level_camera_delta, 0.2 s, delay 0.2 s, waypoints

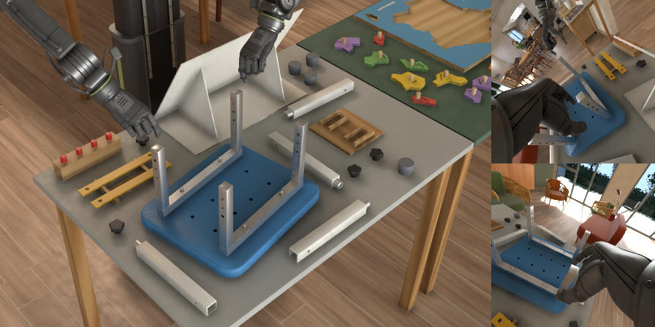R -205 940 1186, 22 93 28, 77 1 -64, 36, tips 13 6 105, 13 73 105, 6 37 62, -8 34 56, -18 32 50. L 24 942 1398, 1 100 -1, 62 0 79, 23, tips 13 -15 105, 13 -64 105, 5 -36 62, -8 -34 55, -18 -33 50. Base. Camera 1203, 1 66 75, 100 -1 0

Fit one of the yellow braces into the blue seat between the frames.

R469542544489506511501t500500500i500500500m500500500r500500500l499500499 L562506552500500501501t500500500i500500500m500500500r500499500l500500499 B500500500
